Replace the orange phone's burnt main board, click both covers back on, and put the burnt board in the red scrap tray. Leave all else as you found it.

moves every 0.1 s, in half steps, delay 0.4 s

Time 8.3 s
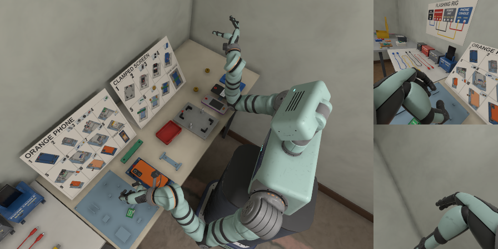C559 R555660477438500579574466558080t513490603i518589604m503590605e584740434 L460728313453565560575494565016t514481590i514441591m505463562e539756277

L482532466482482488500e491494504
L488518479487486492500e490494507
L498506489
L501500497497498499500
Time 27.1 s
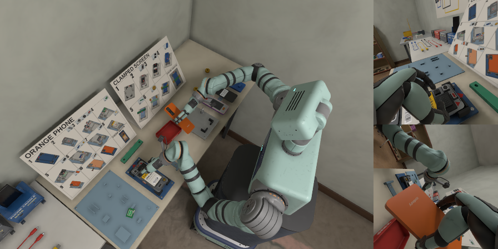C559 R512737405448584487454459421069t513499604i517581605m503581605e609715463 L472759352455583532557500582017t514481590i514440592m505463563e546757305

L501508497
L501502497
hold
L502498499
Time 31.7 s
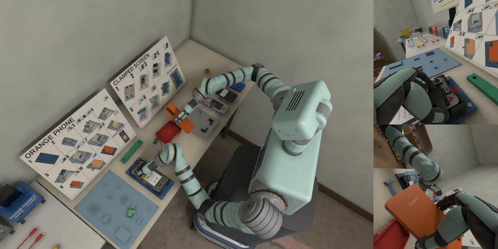C559 R512737405448584487454459421069t514499604i517580605m503581605e608715463 L469767353457585531558500582014t515479591i514443591m505462553e543756303

Lm500500501
hold
Lt500498499i500503499
Lt500499500i500501500
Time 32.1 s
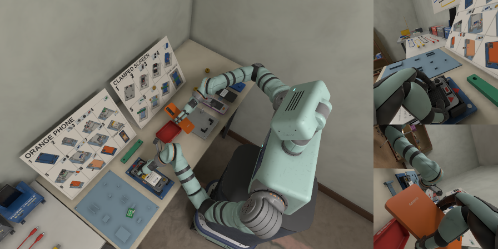C559 R512737405448584487454459421069t514499604i517580605m503581605e609715463 L469767353457585531558500582014t514479591i514443592m505462553e544756303

L501496497t500501500i500499500m500500499
Lt500502500i500498500
Lt500502500i500497500
Lt500503500i500496500m500500501
Lt499508500i499492500m500501504
Lt499512503i499487503m500500505
Lt499512505i499488505m500500505
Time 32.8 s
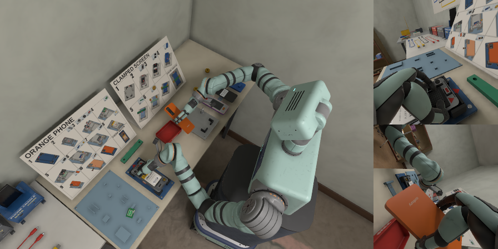C559 R512737405448584487454459421069t514499604i517580605m503581605e609715463 L468766353457585531558500582016t514480591i514442592m505462553e543756303

Rt500521500 Lt499508504m500500505
Lm500501504
hold
L501496497i500498500
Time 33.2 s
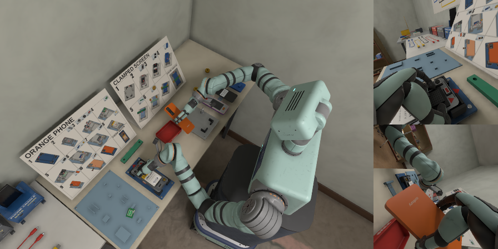C559 R512737405448584487454459421069t514499604i517580605m503581605e609715463 L468766353457585531558500582030t513490593i513431594m505463557e543756303

L501488497m500500501
L502480496i499498500e495496503
L514476485i499500500e503502498
L529476471i500501500e519512489
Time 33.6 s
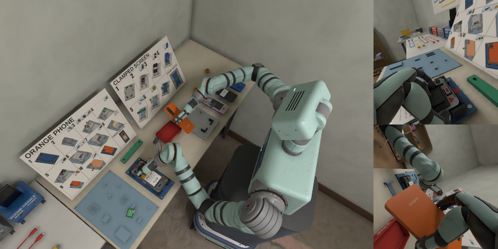C559 R512737405448584487454459421069t513499604i517580605m503581605e609715463 L469766353457585531557500582038t513496596i513427597m505464562e544756303

L545488455e535520476
L550498449e543522466
L533500466
R501498497 L510500486
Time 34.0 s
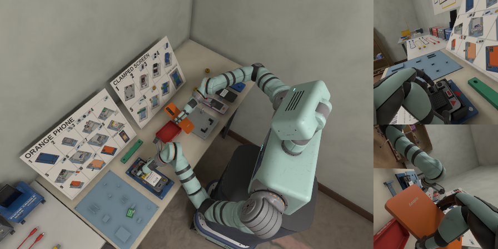C559 R512737405448584487454459421069t513499604i517580605m503581605e609715463 L471762351457585531558500582038t513495596i512425597m505464562e546758302

hold
hold
hold
L503496498
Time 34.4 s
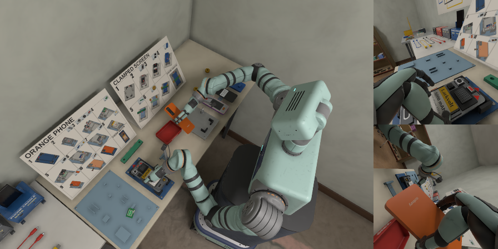C559 R513737405448584487454459421069t513499604i517580605m503581605e609715463 L478762343456584531558500582038t513495596i513426597m505463562e552761297

hold
hold
Rt499521500m500493501 L497508499500498500500
L496518501498498501500
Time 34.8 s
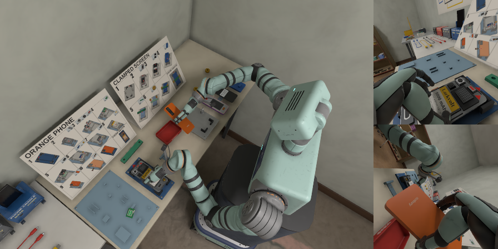C559 R512737405448584487454459421069t513499604i517580605m503581605e609715463 L478762343457585531558500582038t513495596i513426597m505463562e552761297

L497518499
L502512499
L502510499
L501512497
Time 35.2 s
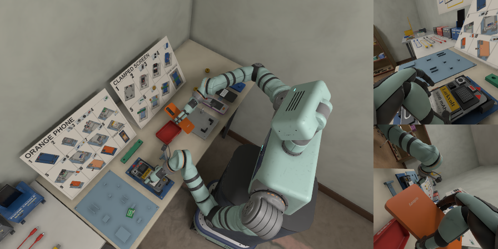C559 R512737405448584487454459421069t513499604i517580605m503581605e609715463 L478764343456585530557500582038t513495596i513426597m505463562e552761297

L501518497
L499522498i499499500
L497522499t496501501
L496522498i497498501
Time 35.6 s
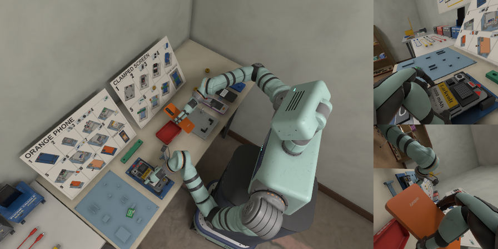C559 R512737405448584487454459421069t512499604i517580605m503581606e609715463 L478766343456585530557501582037t514495595i513427596m505463562e552761296

Rt502521500m500492500 L496522498t494502502
Lt493502502
Lt492502503i496498502
hold
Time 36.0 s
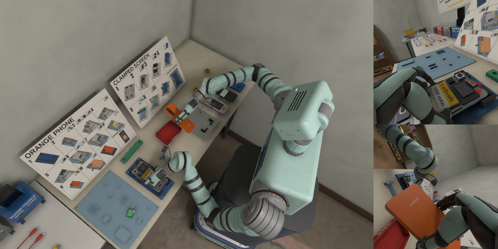C559 R513737405448584487454459421069t512499604i517580605m503581606e608715463 L478767343455584530557501582037t516494594i515427596m505463562e552761295

Lt491503502i495498501
L494514499t490503502i495498501
L494504499t489504502e494498502
L496490498t490504501i496497501e493498507
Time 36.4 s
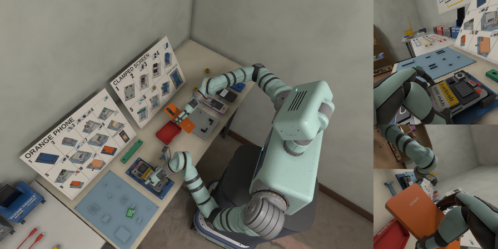C559 R513737405448584487454459421069t513499604i517580605m503581606e608715463 L478767343455584531557501582036t516494595i514427597m505463562e552761295

L497476499t491504500i497497500e494496516
L495466513500500500500e487490528
L490464524t503500499i501501499e480484535
L486472529500500500500t506498499e477482535
